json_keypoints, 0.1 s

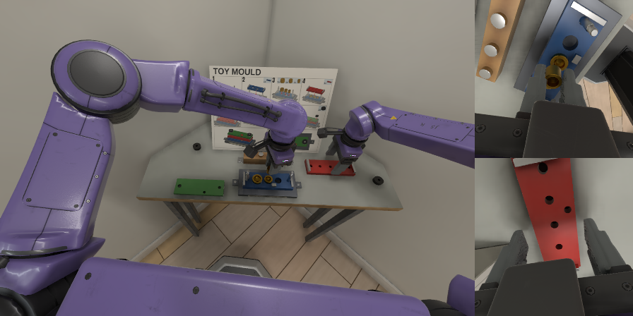R 516 -295 865, 0 0 -100, -100 -6 0, 71. L 438 -70 919, 0 1 -100, -94 -34 0, 21. Base. Camera 121 7 1423, 56 6 -83, 11 -99 0
{"right": {"points": [516.5, -295.6, 985.3, 561.5, -292.5, 865.2, 470.8, -298.1, 865.5]}, "left": {"points": [438.1, -70.6, 1039.3, 418.5, -76.9, 919.3, 457.2, -62.8, 919.3]}, "base": [0.0, 0.0, 0.000]}

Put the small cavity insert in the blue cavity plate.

{"right": {"points": [516.7, -295.5, 985.2, 561.6, -292.3, 865.1, 470.9, -297.9, 865.4]}, "left": {"points": [429.4, -101.3, 1013.4, 420.9, -105.5, 893.4, 439.6, -97.5, 893.5]}}
